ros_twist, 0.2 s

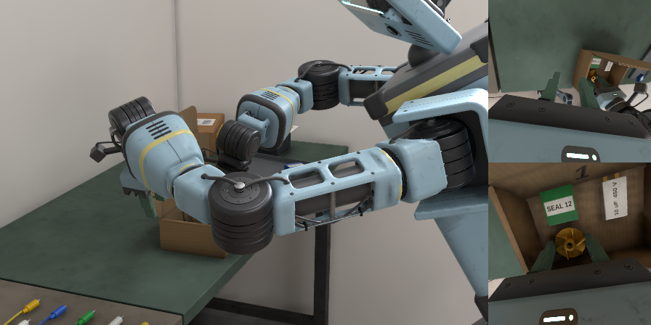R 552 37 36, 25 -1 -97, 0 -100 1, 57. L 606 214 149, 6 -43 -90, -2 -90 43, 36. Base. Camera -56 1475 680, 34 -89 -30, -94 -35 -1

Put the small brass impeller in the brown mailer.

right_twist: {linear: {x: 0.000, y: 0.001, z: -0.074}, angular: {x: 0.00, y: 0.00, z: 0.00}}
right_gripper: {position: 0.048}
left_twist: {linear: {x: 0.000, y: 0.000, z: 0.000}, angular: {x: 0.00, y: 0.00, z: 0.00}}
left_gripper: {position: 0.036}
cmd_vel: {linear: {x: 0.000, y: 0.000}, angular: {z: 0.00}}
